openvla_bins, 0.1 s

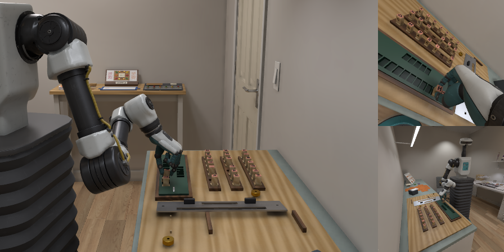R -69 143 1312, -13 96 24, 99 12 6, 5, tips 15 33 124, 16 60 125, 7 44 63, -10 42 56, -22 42 51. Base. Camera 546, 1 -97 -26

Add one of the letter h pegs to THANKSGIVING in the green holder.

129 128 129 128 128 128 0 128 128 128 128 128 128 128 128 128 128 128 128 128 128 128 128 128 128
